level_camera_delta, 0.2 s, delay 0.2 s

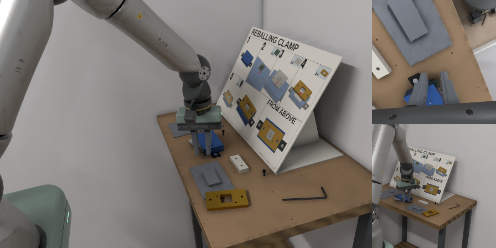R -7 455 696, 0 100 -1, -99 0 14, 20. Camera 482, -5 47 88, 99 11 0

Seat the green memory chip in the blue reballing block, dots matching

R500506501500499500500
